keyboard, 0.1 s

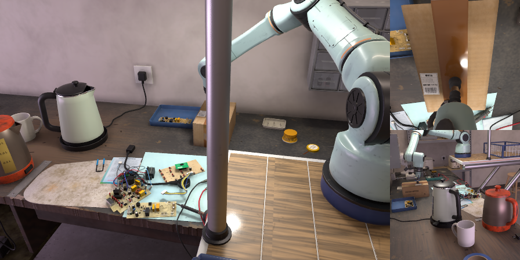R 59 559 1065, 6 99 14, 100 -5 -7, 0. Camera 1408, -1 51 86, 100 3 0

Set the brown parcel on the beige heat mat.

> r9
